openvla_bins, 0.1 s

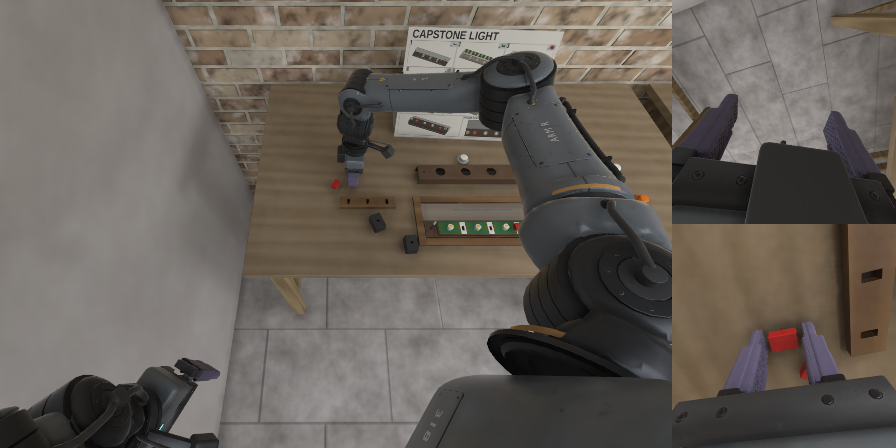R 50 -143 865, 0 45 89, -5 89 -45, 38. L -216 265 417, 0 45 89, 45 -80 40, 94. Base. Head -52 63. Camera 1569, 0 -45 -89

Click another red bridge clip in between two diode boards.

128 128 128 130 128 128 0 128 128 128 128 128 128 255 128 128 128 128 128
